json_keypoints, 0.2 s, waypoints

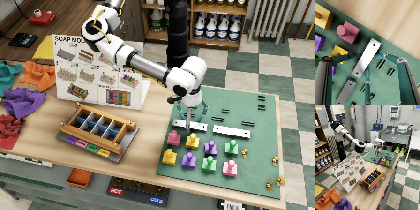R 471 -392 28, 0 0 -100, -56 83 0, 63, tips 0 -45 199, 31 18 200, -29 17 200. Base. Camera 899 -878 914, -51 39 -76, 66 75 -6
{"arm": {"points": [470.3, -392.5, 147.9, 494.0, -426.2, 27.8, 447.1, -357.7, 28.0], "thumb": [0.0, -45.1, 199.0], "index": [30.7, 17.6, 200.0], "middle": [-28.7, 16.7, 199.9]}, "base": [0.0, 0.0, 0.000]}

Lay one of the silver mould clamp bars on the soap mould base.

{"arm": {"points": [471.9, -394.8, 146.4, 495.6, -428.4, 26.3, 449.0, -360.2, 26.5], "thumb": [0.0, -45.2, 198.9], "index": [30.7, 17.4, 200.1], "middle": [-28.8, 16.9, 199.9]}, "base": [0.1, -0.1, 0.000]}
